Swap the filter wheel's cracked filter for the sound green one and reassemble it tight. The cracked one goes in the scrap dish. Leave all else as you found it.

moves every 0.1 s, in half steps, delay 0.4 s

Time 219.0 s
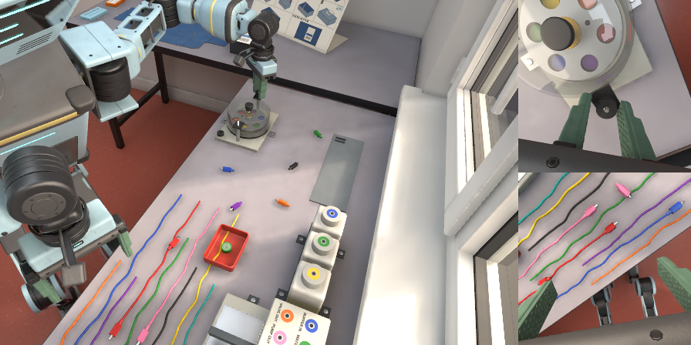C547 R443638318499600500426500433110e374593286 L512665488500600500437500578029e440610515

L500500500500382502500
L500500500500382500500e500490498
L500498500500384500500
L500498500500384500500e502490498
L500500500500382500500
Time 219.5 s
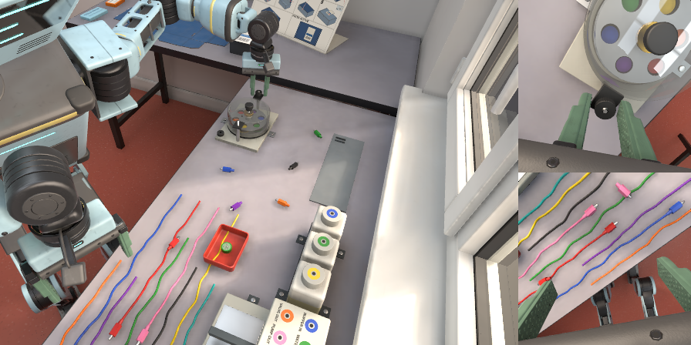C547 R443639318499600500426499433110e374593286 L512665488500600500402500478029e440607514

L500502500500384500500
L500500500500382500500e500488498
L500500500500384500500
L500500500500382500500
L500500500500384500500e502486496
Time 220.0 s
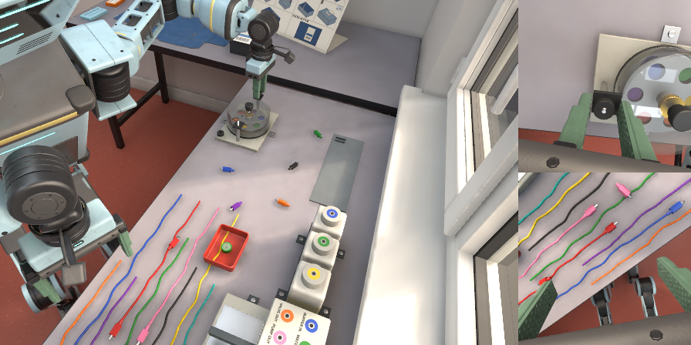C547 R443638318499600500426499433110e374593286 L512665488500600500475500403029e440603514

L500500500498384500500
L500500500498382500500e500486496
L500500500500382500500
L500500500500382500500e502480494
L500500500500382500500
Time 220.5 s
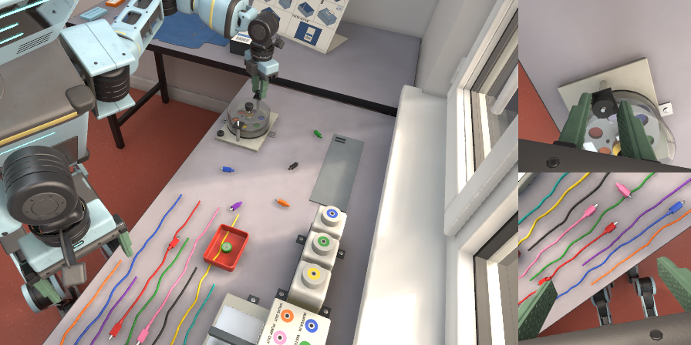C547 R443639318499600500426499433110e374593286 L512665488500600500575500434029e440599513

L500500500500382500500e502484494
L500500500500384500500
L500500500500400500471
L500498500500480500500
L500500500500568500500e496518508
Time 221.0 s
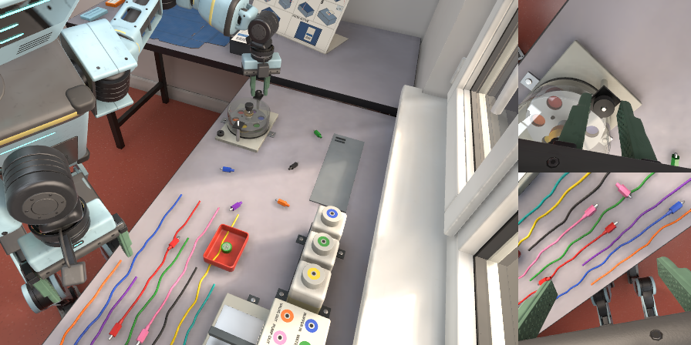C547 R443639318499600500426499433110e374593286 L512665488500600500592500538029e441594511

L500500500500610500500
L500500500500616500500
L500500500500618500500e498524508
L502500500500616500500
L502500500500616500500
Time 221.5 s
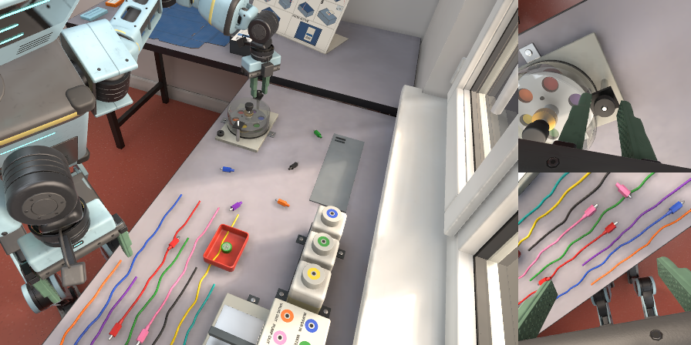C547 R443638318499600500426500433110e374593286 L512665488500600500594500533025e440594511

L502500500500616498500e498522506
L502500500500618498500
L504500500500618498500
L504500500498616500500e500520504
L504500500498618500500
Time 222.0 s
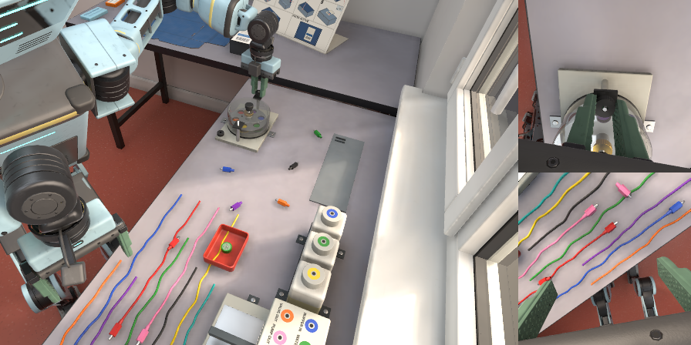C547 R443638318499600500426500433110e374593286 L512665488500600500572500431019e440600513

L504500498498616498500
L504500498498618498500e498518504
L504500498498618498500
L504502498498616498500
L504500496498618498500e500516502
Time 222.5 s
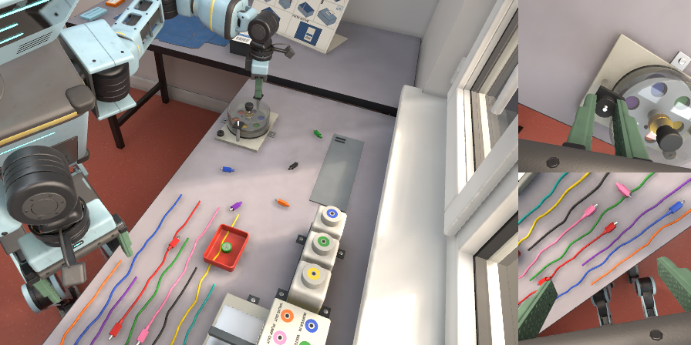C547 R443638318499600500426500433110e374593286 L512665489499600500471500404019e440603514

L504500496498620500500
L502500496498618500500e502514502
L502500496498618500500
L502500496498618500500e500512502
L502500496498618500500
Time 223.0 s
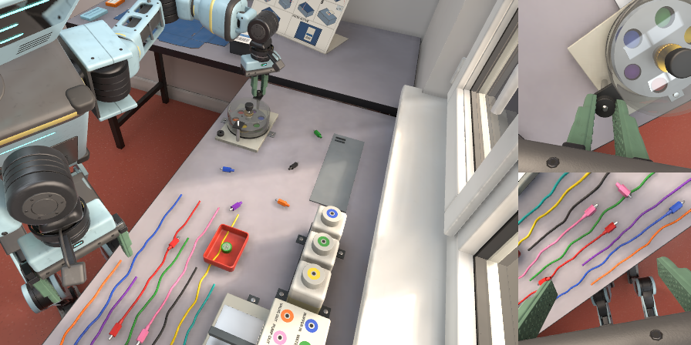C547 R443639318499600500426499433110e374593286 L512665489500600500401500484019e440607514

L502500496498618500500e498512502
L500500496498618500500
L500500496498618500500e498514502
L500500496498608500500
L500500496498570500500
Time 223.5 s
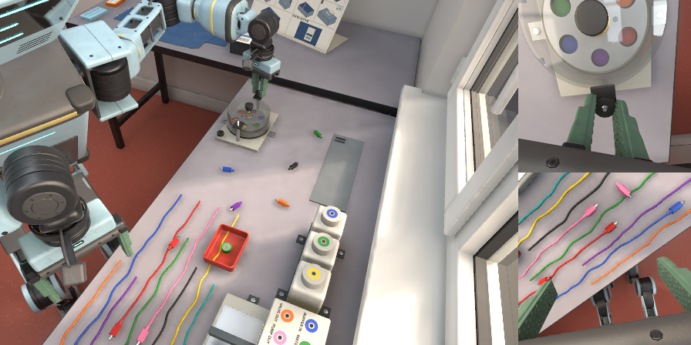C547 R443638318499600500426499433110e374593286 L512665489500600500441500581019e440610515

hold
L500500498498504500500
hold
hold
L500500498498450500510
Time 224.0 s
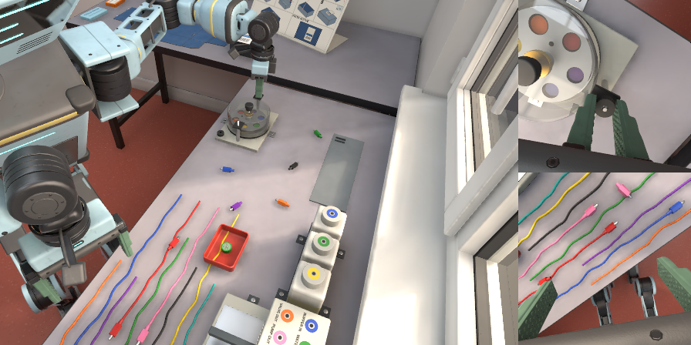C547 R443638318499600500426499433110e374593286 L512665489500600501512499599019e440612515

L500500498498400500500e498496500
L500500500500382500500
L500502500500382500500e498496500
L500500500500382500500
L500500500500382500500
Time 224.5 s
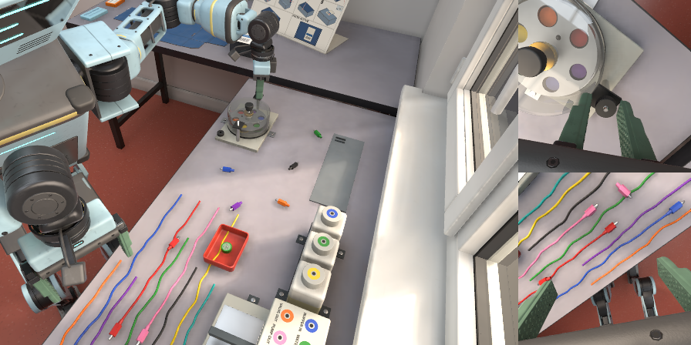C547 R443638318499600500426500433110e374593286 L512665488500600500476500597029e440611515

L500500500500380500500e498494500
L500500500500382500500
L500500500500382500500
L500500500500382500500e500490498
L500500500500382500500
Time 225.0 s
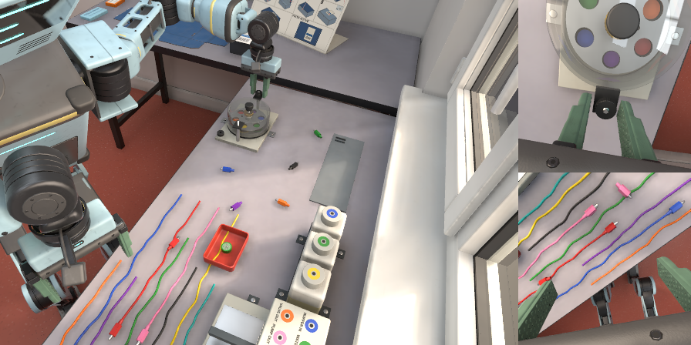C547 R443638318499600500426500433110e374593286 L512665488500600500402500521029e440609515

L500500500498382500500
L500500502498382500500e500490498
L500500500500382500500
L500500500500380502500e502488498
L500500500500382502500
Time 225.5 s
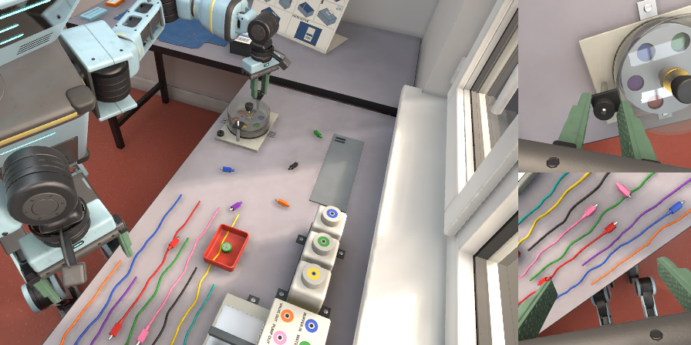C547 R443638318499600500426499433110e374593286 L512665488500600500438500421029e440605514

L500500500500382500500e498486498
L500500500500382500500
L498500500500382500500e500486496
L500500500500384500500
L500498500500384500500
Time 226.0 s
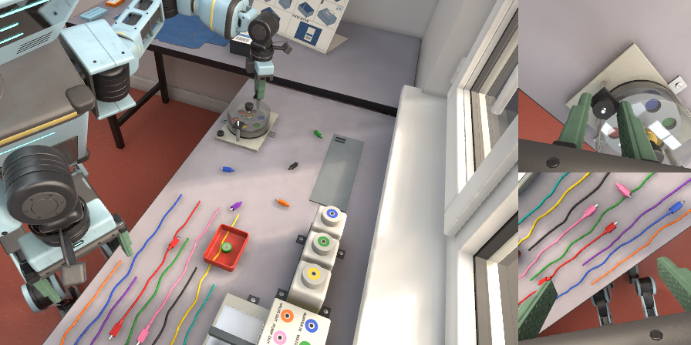C547 R443638318499600500426499433110e374593286 L512665488500600500544500410029e440602513

L500498500500396500470e500486496
L500500500500476500500
L500502500500564500500
L502502500500602498500e498518506
L502502500500610498500
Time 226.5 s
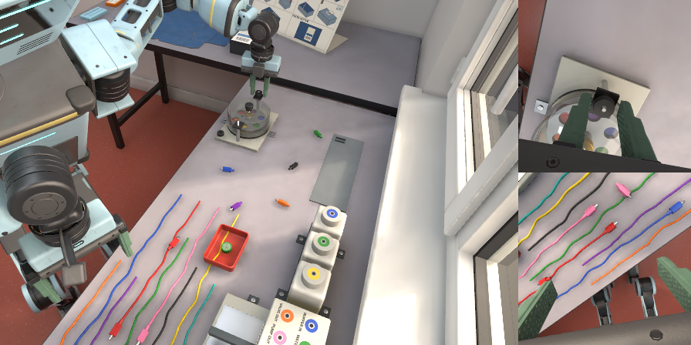C547 R443639318499600500426499433110e374593286 L512665488500600500600500496023e440597512

L502502500500612500500
L502502500500612500500e500520504
L502502500500612500500
L504502500500612500500
L504502498498612500500e502518504
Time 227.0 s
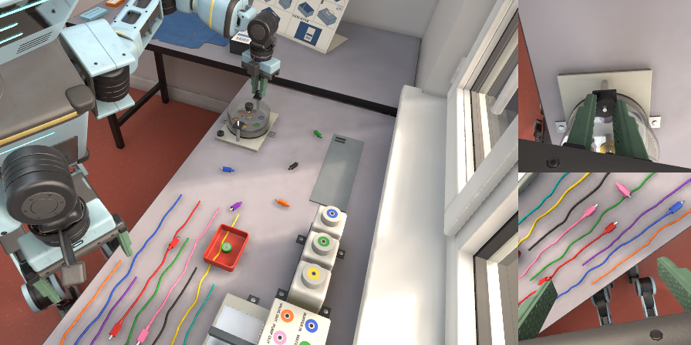C547 R443638318499600500426500433110e374593286 L512665489500600500564500424019e440600513

L504502498498612500500
L504502498498612498500
L504502498498610498500e500516502
L504502498500610500500
L502502498500612500500e502516502
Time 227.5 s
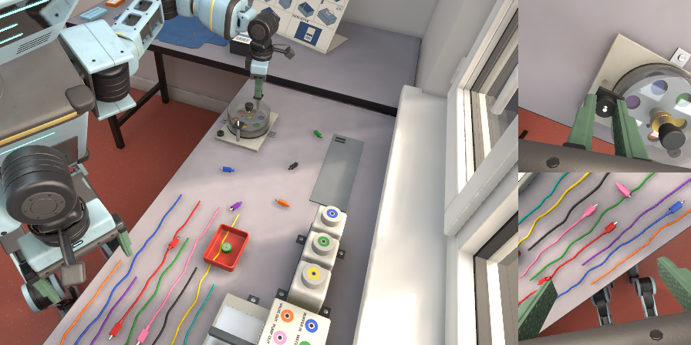C547 R443638318499600500426500433110e374593286 L512665489499600500466500406019e440604514

L502502496498610498500
L502502496498612500500
L502502496498612500500e502514502
L502502496500612500500
L502502496500612500500e500512502
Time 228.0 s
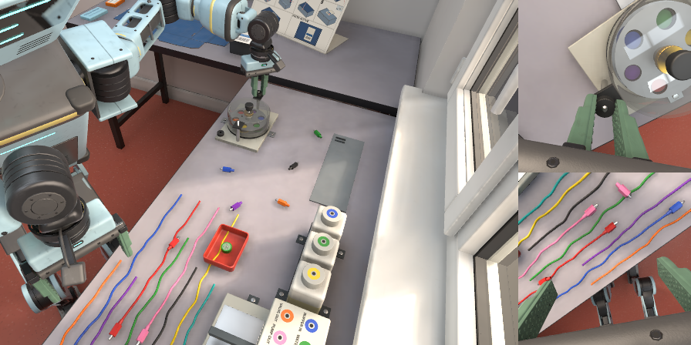C547 R443638318499600500426500433110e374593286 L512665489500600500402500481019e440607514

L502502496498614500500
L502502498498614500500e498514502
L502502498500604498500
L502502498500566498500
L502502498500528500500
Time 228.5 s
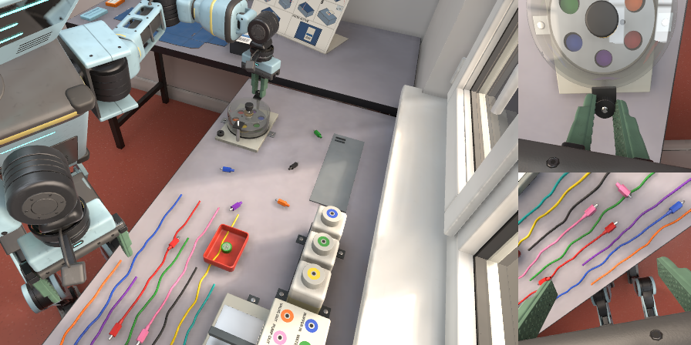C547 R443638318499600500426500433110e374593286 L512665489499600500433500574020e440610515

hold
hold
L502502498498504500511
hold
L502500498
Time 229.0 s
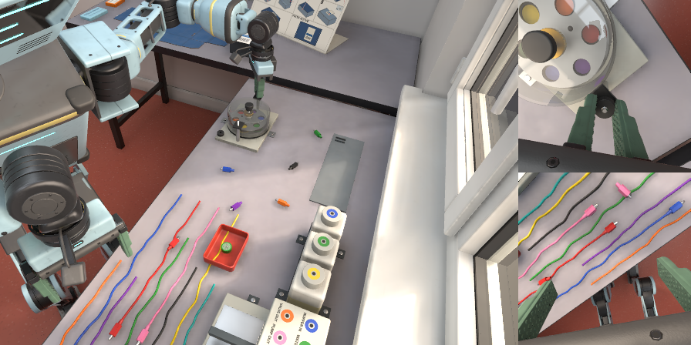C547 R443638318499600500426500433110e374593286 L512665489500600500476500597019e440611515

hold
L500498500
L500490500
L498476498500498500500
L489464491500492500500
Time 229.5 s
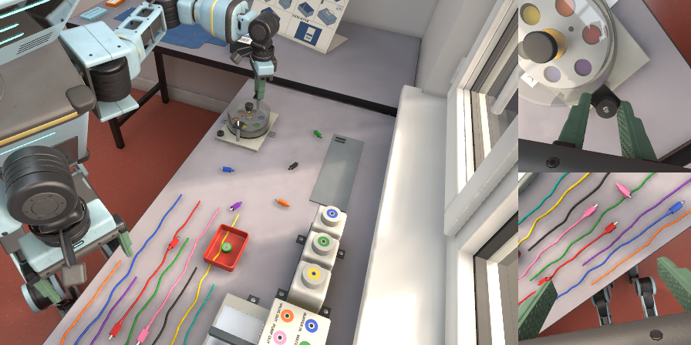C547 R443638318499600500426499433110e374593286 L512665488500600500478500597030e440611515

L481460479500480500500
L466472460500452500500
L453488446500426500500
L449498441500414500500
L449504441500412500500
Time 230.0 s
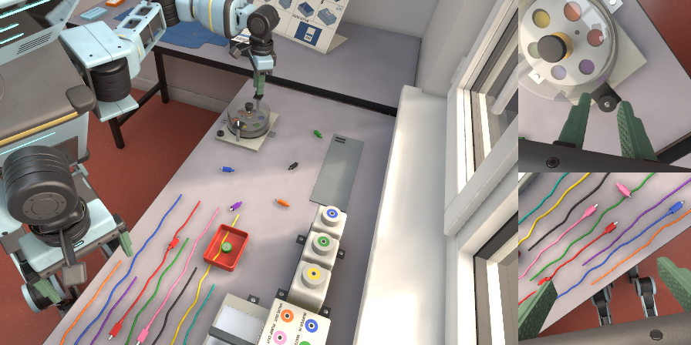C547 R443638318499600500426499433110e374593286 L510658486500600500470500596030e439609515

L451508443500412502500
L451510445498412502500e490486499
L451514445498412500500e494486496
L453518444500412500500e500486498
L455526446500410500500e506486496
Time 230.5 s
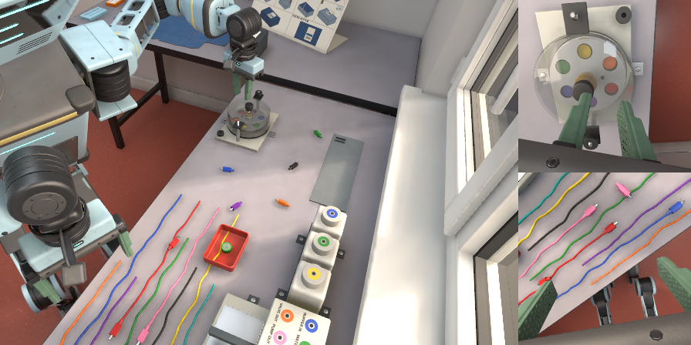C547 R443638318499600500426499433110e374593286 L497658471500600500412500548030e434603515

L468544460498406500500e510488495
L481560477498406502500e516492495
L491554490498422502500e516496495
L498538498500444500500e510498497
L500520500500470500500
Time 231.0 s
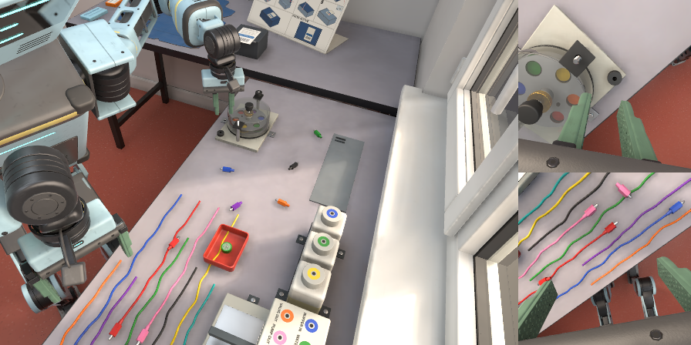C547 R443639317499600500426499433110e374593286 L485665457501600500406501466030e434599514

L500506500500490500500
hold
hold
L500510500
L500522500
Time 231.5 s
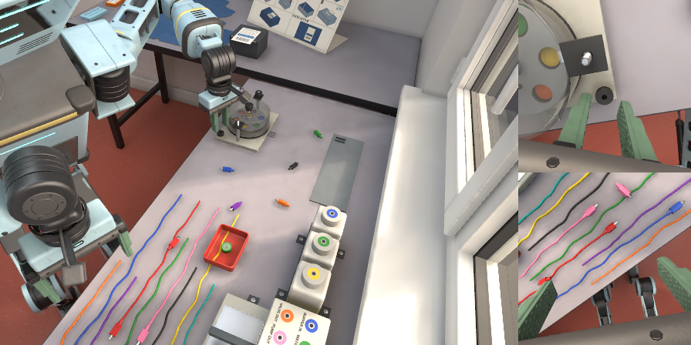C547 R443638318499600500426499433110e374593286 L483674455500600500430500429030e437599513

L500526500
L500522500
L500516500
L500512500
L500508500
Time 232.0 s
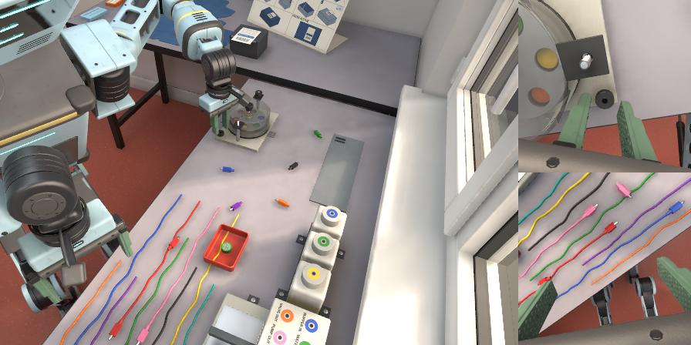C547 R443638318499600500426499433110e374593286 L483677456500600500430500429030e438599513

hold
L500502500
L500500500500500500470
hold
hold
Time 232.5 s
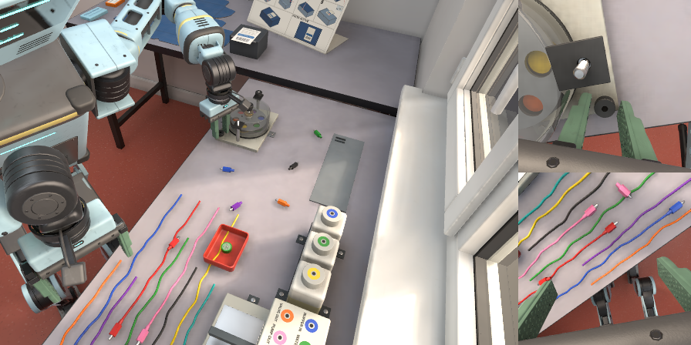C547 R443638318499600500426499433110e374593286 L483680456500600500430500429030e439599513

hold
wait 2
L500488500500496500500
L500476500500488500500e488502505
L498468500500462500500e486500503
L500462500500434500500e488494501
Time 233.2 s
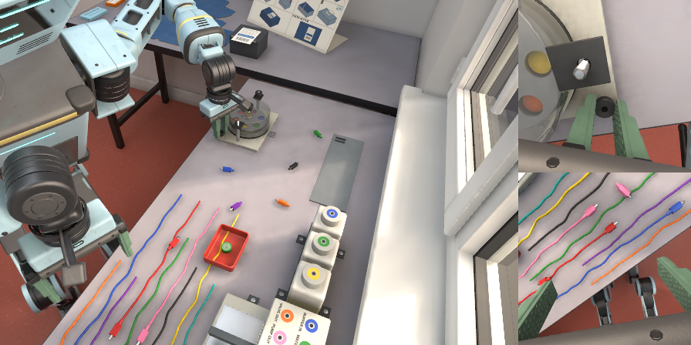C547 R443638318499600500426499433110e374593286 L483680456500600500430500429020e439599513

L500460500500416500500e486490501
L500458500498406500500e488486497
L502460500498404500500e490484497
L508462498500404500500e498482496
L514464495500404500500e508480492
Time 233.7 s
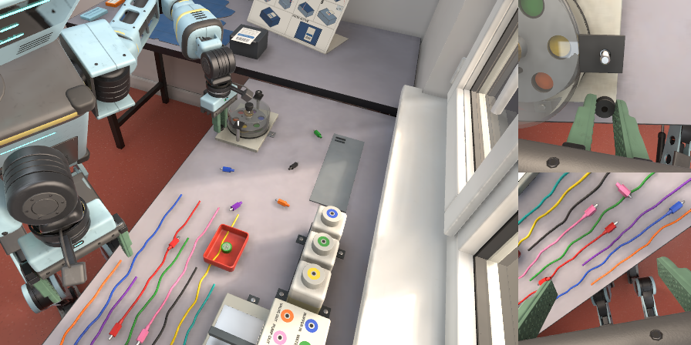C547 R443638318499600500426499433110e374593286 L483672455500600500460500408020e436598513

L520466493500404500500e512478491
L524470491498402500500e517478489
L526472491498404500500e521478487
L530474490500402500500e523476485
L530476490500404500500e523476483
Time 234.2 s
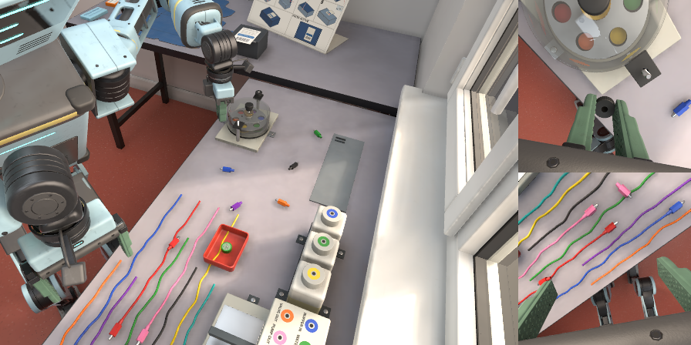C547 R443638318499600500426499433110e374593286 L485662455500600500548500412020e436593512

L529476488498406500500e523476483
L529480488498412500500e523476483
L522498493500434500500e517484487
L510512497500460500500
L502514500500482500500
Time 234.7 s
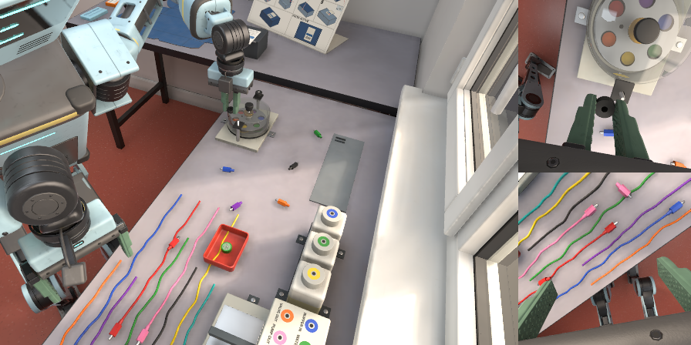C547 R443639318499600500426499433110e374593286 L493654452500600500599500484020e442586508

L500510500
hold
hold
hold
L500510500500494500500
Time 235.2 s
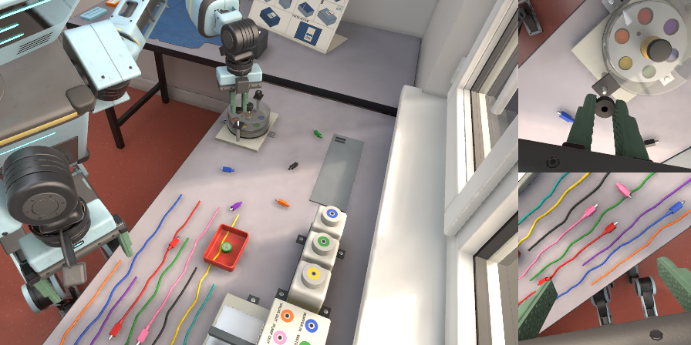C547 R443638318499600500426499433110e374593286 L497655451500600500596500527020e445584505

L500522500500488500500
L500528500500486500500
L500526498500486498500
L498524500500490500500
L500520500500496500500
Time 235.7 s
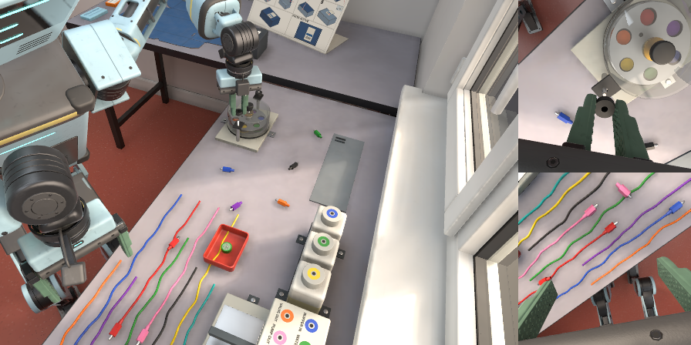C547 R443638318499600500426500433110e374593286 L497658451500600500595500531020e446584505

L500516500
L500512500
hold
L500502500
hold
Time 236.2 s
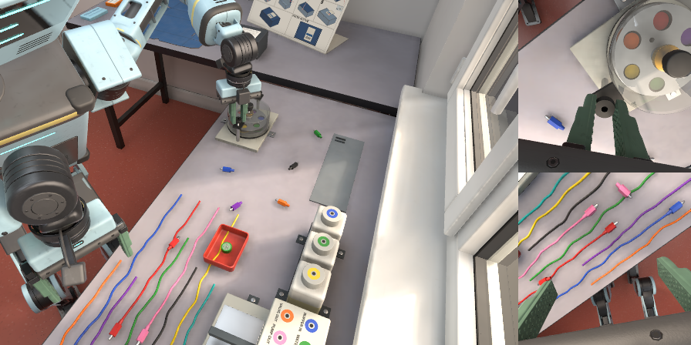C547 R443638318499600500426499433110e374593286 L497664450500600500592500538020e447584504

hold
L500502500500550500500e500516508
L500502500500600500500
L500502500500616500500
L500502500500618500500e503524510
L500502500500620500500
L500502500500620500500e502524508
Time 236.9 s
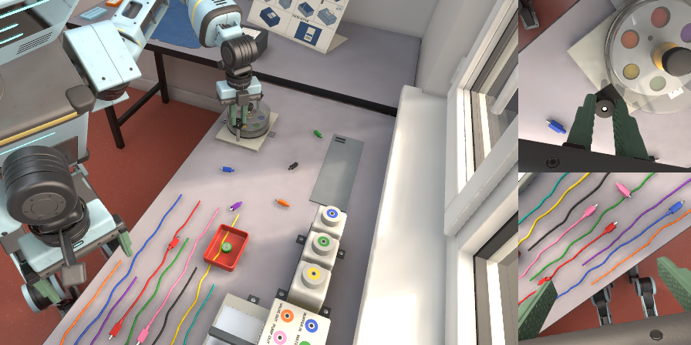C547 R443638318499600500426500433110e374593286 L497664451500600500599500514020e448586506

L500502500500618498500
L500502500500620498500e500522508
L500502500500618500500
L500502500500618500500e502516504
L500502500500618500500
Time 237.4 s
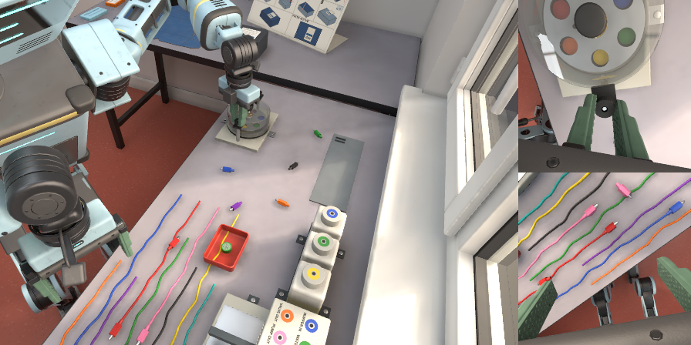C547 R443639318499600500426500433110e374593286 L497664451500600500556500417020e448592508

L500502500500620500500e502520506
L500502500500618498500
L500502500500618498500e500516504
L500502500502618500500
L500502500502618500500e502516504
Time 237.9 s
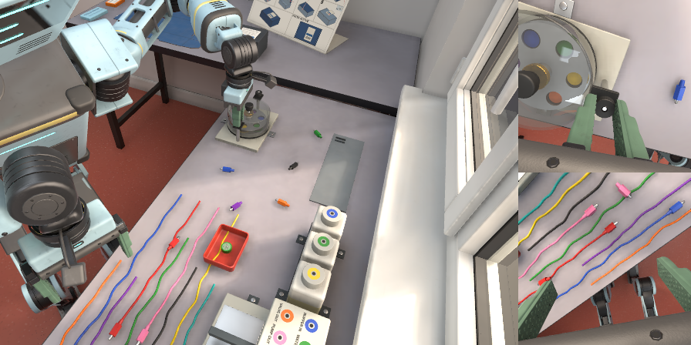C547 R443639318499600500426500433110e374593286 L497664451500600500451500413020e448597509

L500502500500618498500
L500502500500618498500e500514502
L500502500500618500500
L500502500500618500500e500514504
L500502500500618498500
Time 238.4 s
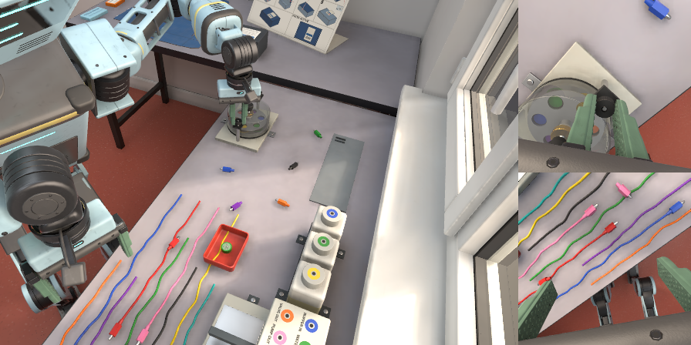C547 R443639318499600500426499433110e374593286 L497664451500600500400500506020e449601510

L500502500500618498500e500514502
L500502500500618500500
L500502500500618500500e500510502
L500502500500616500500
L500502500500610500500e500510502
